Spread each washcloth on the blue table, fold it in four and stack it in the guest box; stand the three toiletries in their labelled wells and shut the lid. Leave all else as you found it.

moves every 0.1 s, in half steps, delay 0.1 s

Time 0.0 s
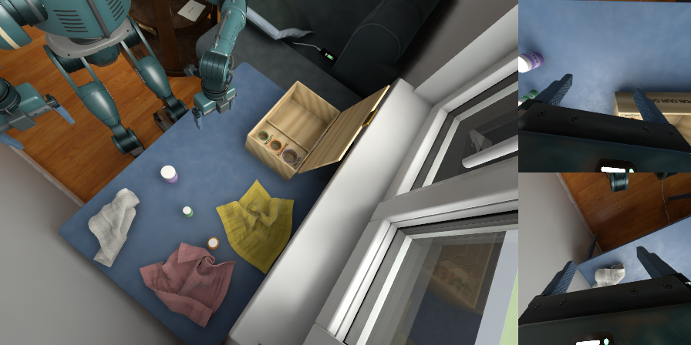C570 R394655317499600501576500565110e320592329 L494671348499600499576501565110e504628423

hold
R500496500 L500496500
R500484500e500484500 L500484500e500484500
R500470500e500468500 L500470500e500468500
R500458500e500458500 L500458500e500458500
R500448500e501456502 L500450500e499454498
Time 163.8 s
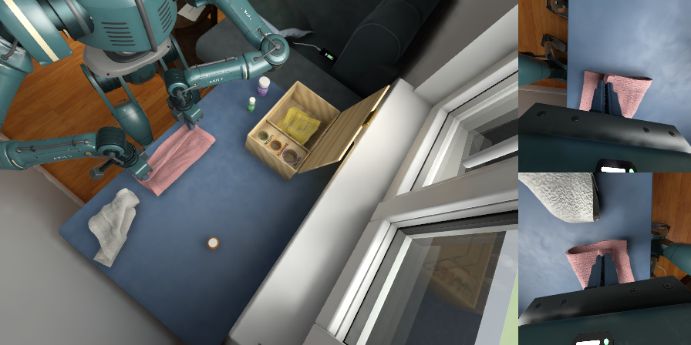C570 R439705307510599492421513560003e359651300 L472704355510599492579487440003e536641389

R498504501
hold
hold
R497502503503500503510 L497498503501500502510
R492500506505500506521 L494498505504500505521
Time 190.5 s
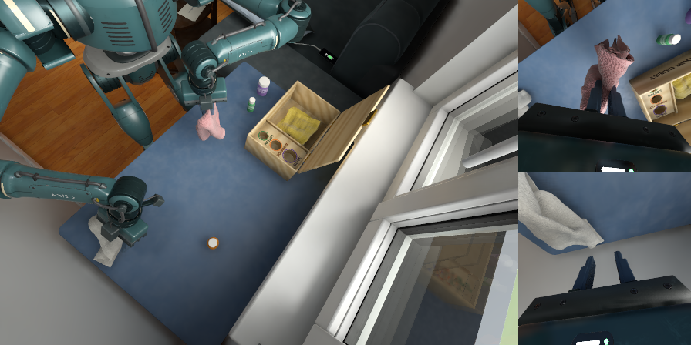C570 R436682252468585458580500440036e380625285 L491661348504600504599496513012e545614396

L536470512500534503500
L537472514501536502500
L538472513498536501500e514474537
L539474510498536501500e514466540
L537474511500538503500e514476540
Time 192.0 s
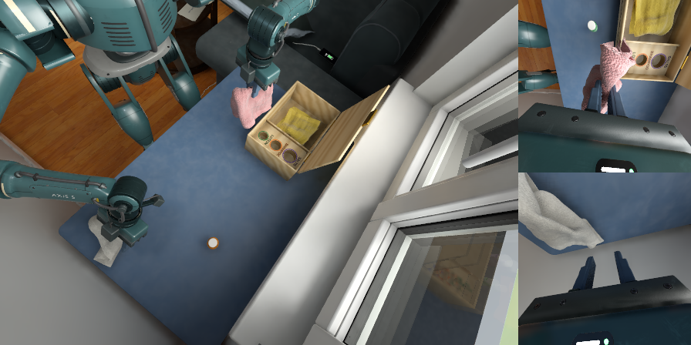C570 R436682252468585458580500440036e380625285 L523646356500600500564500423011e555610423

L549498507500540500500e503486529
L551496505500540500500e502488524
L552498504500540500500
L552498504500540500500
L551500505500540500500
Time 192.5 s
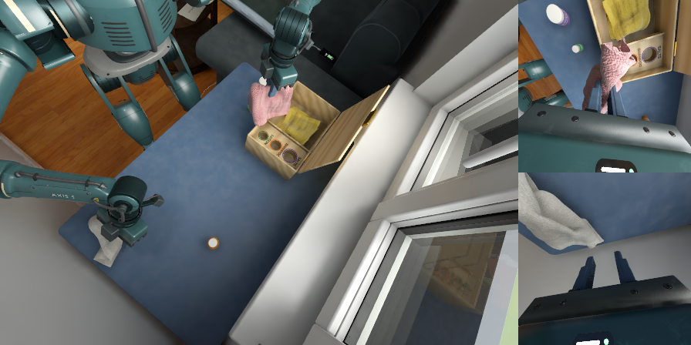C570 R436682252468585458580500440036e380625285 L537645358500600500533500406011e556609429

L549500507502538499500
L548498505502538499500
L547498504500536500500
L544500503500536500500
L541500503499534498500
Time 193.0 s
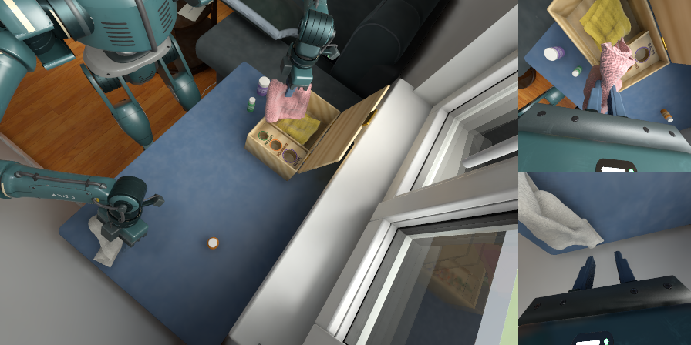C570 R436682252468585458580500440036e380625285 L550645359500600500500500400011e556610432

L538502503497534500500
L535506502497534503500
L535510502497532503500
L535514502496532501500
L532516502496532501500
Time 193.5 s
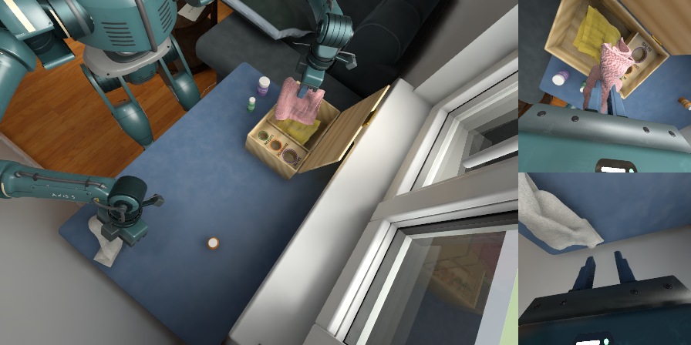C570 R436682252468585458580500440036e380625285 L560647360499600498470498405011e556612434

L532518502496530501500
L530520502496530501500
L526518500496528501500
L521514501497526503500e499500506
L516510500498522501500
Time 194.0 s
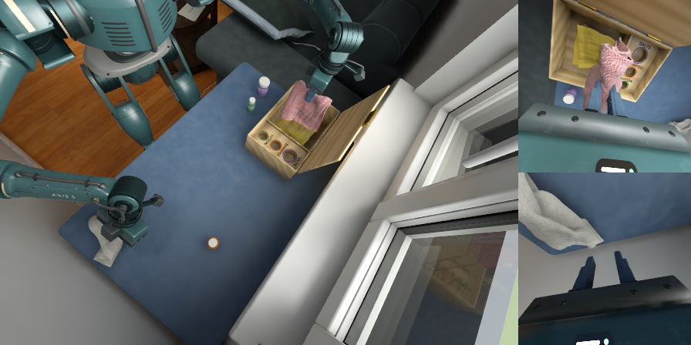C570 R436682252468585458580500440036e380626285 L568652360497600495446494416011e556614435

L508506501497514500500
hold
L500500500500502500500
hold
hold
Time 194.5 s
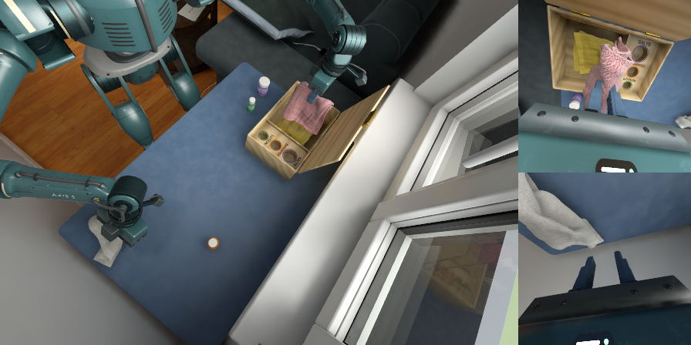C570 R436682252468585458580500440036e380626285 L570653360496600494439493421011e556614435

hold
hold
L492506491497500503500
L485512481494500505500
L480520475491502508500
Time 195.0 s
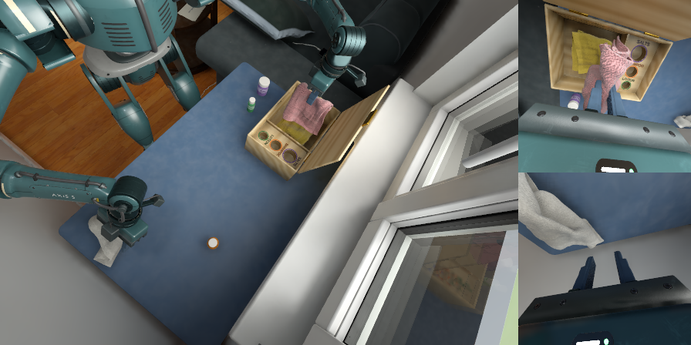C570 R436682252468585458580500440036e380626285 L568654358494600492440490421011e556615435

L477524472489502509500
L480528475489502509500
L484534480488500510500
L490544488485500510500
L496552498485500510500
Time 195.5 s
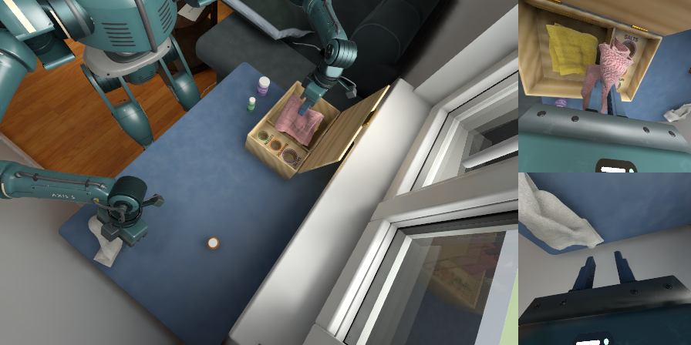C570 R436682252468585458580500440036e380626285 L563663352486597482441477423011e556620436

L505546509489500509500
L513534520492500506500
L524528530495500504500
L529528539495500504500
L530534540498500501500
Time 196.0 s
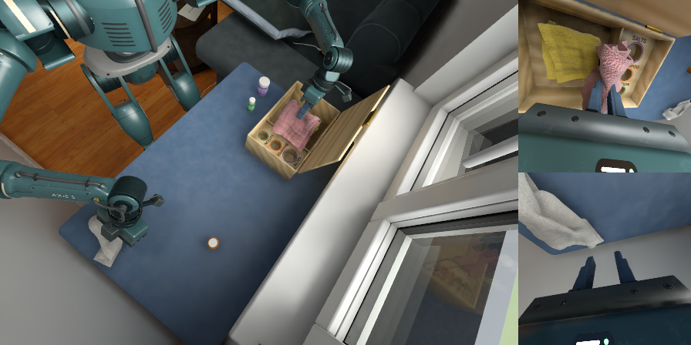C570 R436682252468585458580500440036e380626285 L568673358481595476442469424011e556624444

L530542540502500499500e495502529
L529546539503500497500
L526546536503500497500
L524548532506500495500
L521544529508500494500
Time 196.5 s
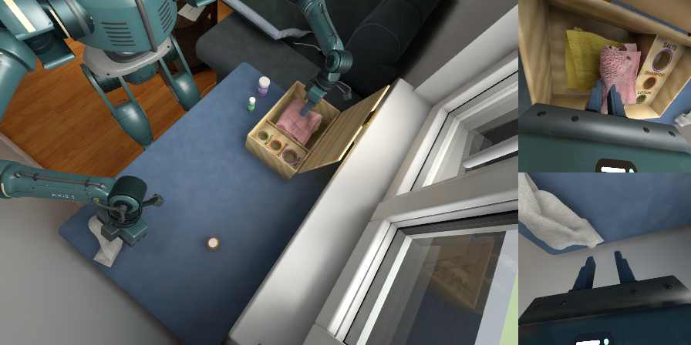C570 R436682252468585458580500440036e380625285 L575685368484596479442473423011e555626449

L517540525509500492500
L513536520509502492500
L511532514508502494500
L508526509508500494500
L505520506506500495500
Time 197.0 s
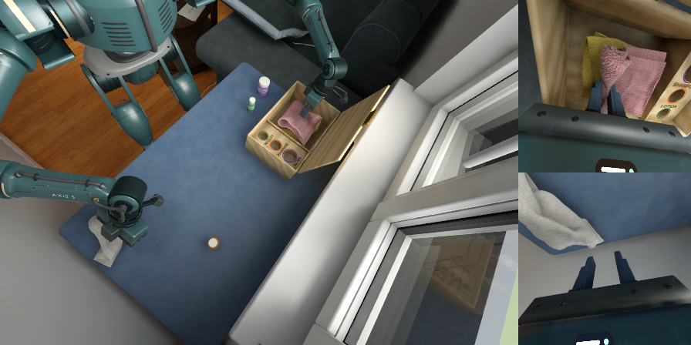C570 R436682252468585458580500440036e380625285 L579694373490598486440483422011e554628449

L503516503506500495500
hold
hold
hold
L503500503502500499510
L504500505503500497513
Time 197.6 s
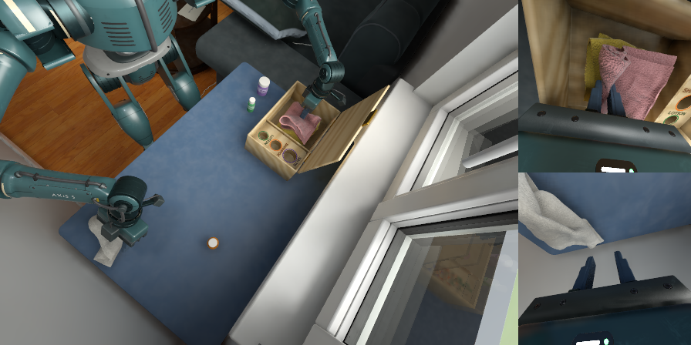C570 R436682252468585458580500440036e380625285 L579696373492599489440486421011e554629448

L505500506505500496500
L505498506505500496513
L503496507504500499500
L505496506503500497500
L506492508505500496500
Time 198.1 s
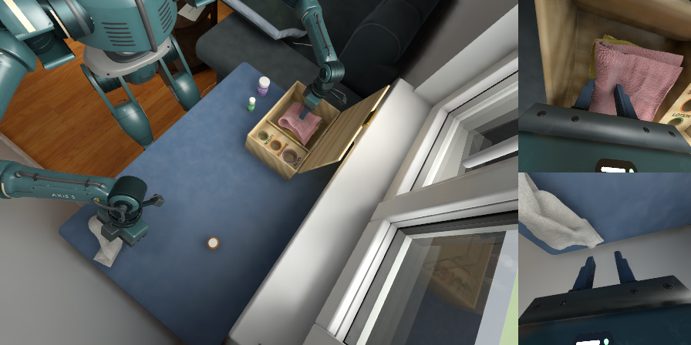C570 R436682252468585458580500440036e380625285 L580696375494599492440490421036e555629448

L506490508505500496500
L506484508505500496500
L505476506506500495508
L501456502506496495500
L495438497505492496511
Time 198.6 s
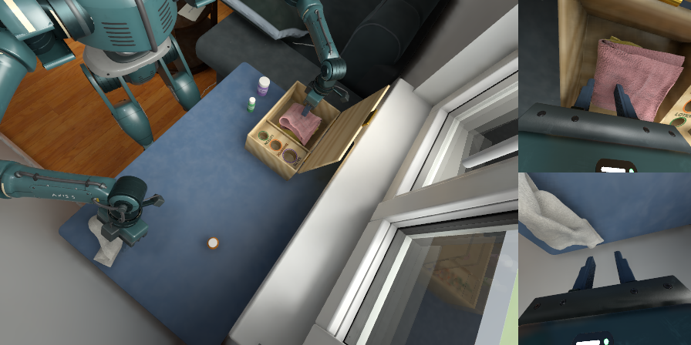C570 R436682252468585458580500440036e380625285 L582691377498600497440497420043e555626448

L489426493503488497500e503472497
L485426491504486499500e504472492
L484440490501484502500e502480496
L479458486498480504500
L473466486497474505500
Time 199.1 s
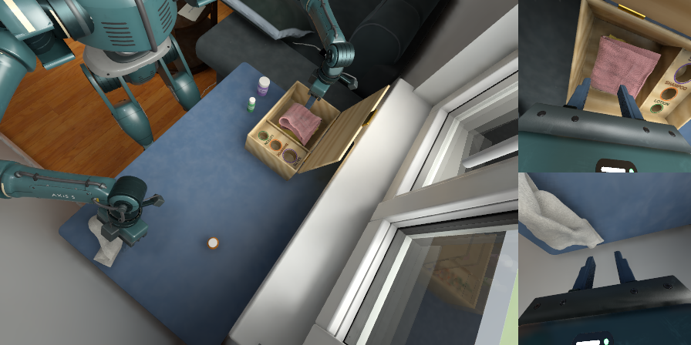C570 R436682252468585458580500440036e380626285 L578673375499600499450499413050e555621447

L469468484497470505500
L466470484497466505500
L463474483495464507500
L459480481493464508500
L461484480495462507500
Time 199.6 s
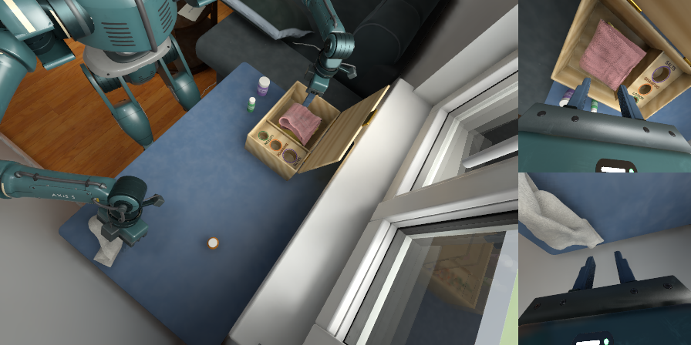C570 R436682252468585458580500440036e380625285 L569665371495600494479493403050e556619447

L461488480496464508500
L458492480495466509500
L455498480494468512500
L452500479494470515500
L448500477494470518500e500500497
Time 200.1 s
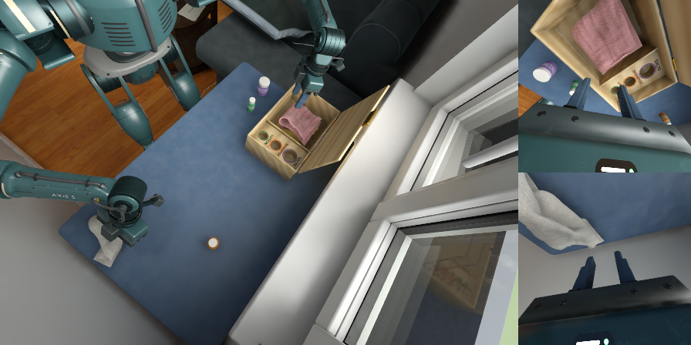C570 R436682252468585458580500440036e380625285 L558663365488598487511488401050e556620447

L444500476495470519500e500500497
L443500474495470519500e500502497
L442502472494470518500
L439502472492470519500
L439502472494470521500
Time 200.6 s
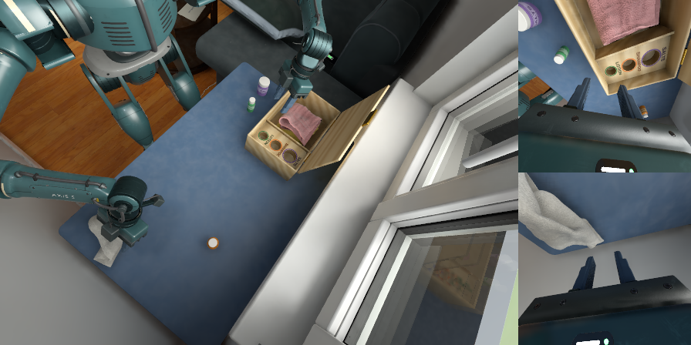C570 R436682252468585458580500440036e380625285 L543663358477595477540488409050e556621446

L442500472495470519500
L443500474494472518500
L444500476494474518500
L448502477494474518500
L454502478495474517500
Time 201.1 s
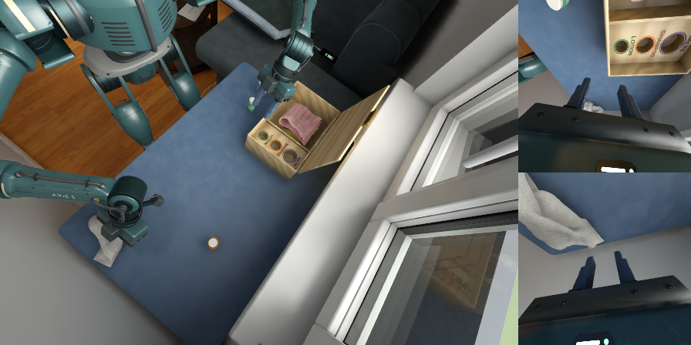C570 R436682252468585458580500440036e380625285 L527663352468588465564493424050e555624445

L460500479495474517500
L465500482494476515500e500498500
L472500487494480512500e500498503
L487498493498488507500
hold
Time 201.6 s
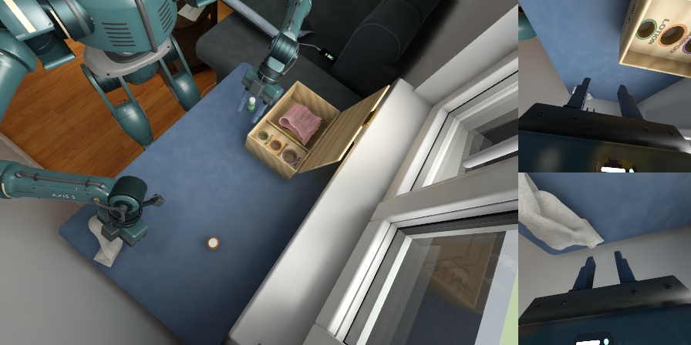C570 R436682252468585458580500440036e380625285 L518664347466582455579499439050e555625445

hold
hold
R492514491
R485530481498500501500
R477546472
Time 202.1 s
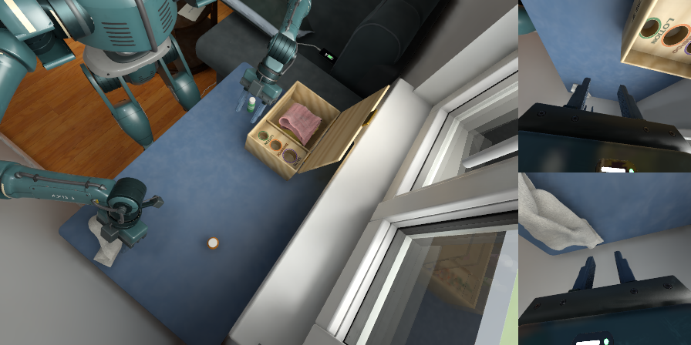C570 R435685250468585458580500439036e379627286 L518664347466582454580500440050e555625445

R474554464497500503500
R471558461e493512503
R473556463e493510503
R478546469497500500500
R481536477
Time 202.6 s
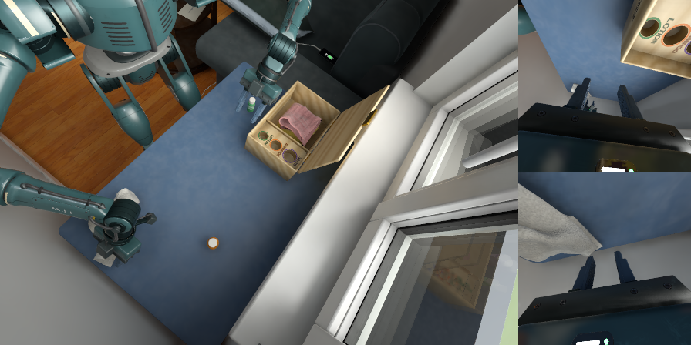C570 R428699241466583456579500439036e378630287 L518664347466582454580500440050e555625445

R490520488498500501500
hold
hold
hold
R496508501502500499497
